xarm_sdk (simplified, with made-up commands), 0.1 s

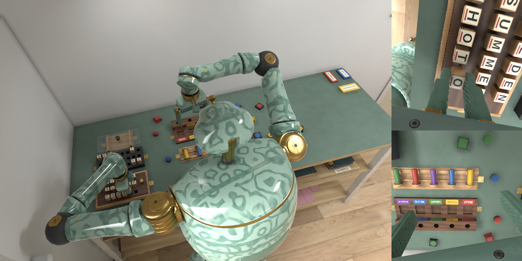R 410 -37 320, 0 0 -100, 0 100 0, 110. L 389 324 68, 0 0 -100, 97 -24 0, 18. Base. Camera -276 251 1140, 58 -25 -77, -46 -88 -6
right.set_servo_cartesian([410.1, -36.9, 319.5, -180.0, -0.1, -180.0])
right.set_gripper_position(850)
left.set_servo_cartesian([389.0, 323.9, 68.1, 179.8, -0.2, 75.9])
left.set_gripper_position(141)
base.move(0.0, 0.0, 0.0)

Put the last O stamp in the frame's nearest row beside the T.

right.set_servo_cartesian([410.1, -36.8, 319.5, -180.0, 0.0, -180.0])
left.set_servo_cartesian([389.4, 324.1, 54.6, 179.9, -0.1, 76.4])
left.set_gripper_position(94)
base.move(-0.1, 0.0, 0.0)
